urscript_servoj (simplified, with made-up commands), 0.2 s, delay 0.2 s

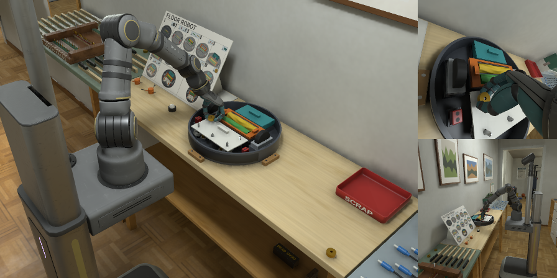R joints -52 25 -38 116 -18 33 80, 467 71 71, -10 13 -99, 68 -72 -16, 17, tips 13 24 104, 21 52 106, 5 55 105. Torso joints 558. Base. Camera -392 -912 922, 53 61 -59, 76 -65 1
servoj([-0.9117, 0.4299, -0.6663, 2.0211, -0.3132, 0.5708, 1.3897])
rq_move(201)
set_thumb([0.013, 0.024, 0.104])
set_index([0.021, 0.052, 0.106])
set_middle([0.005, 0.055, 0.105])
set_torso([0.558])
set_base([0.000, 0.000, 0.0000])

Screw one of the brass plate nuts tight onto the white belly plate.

servoj([-0.8934, 0.7390, -0.7429, 1.6279, 0.0610, 1.2058, 2.1005])
rq_move(250)
set_thumb([0.014, 0.039, 0.099])
set_index([0.019, 0.046, 0.104])
set_middle([0.005, 0.047, 0.102])
set_base([0.000, 0.000, 0.0003])
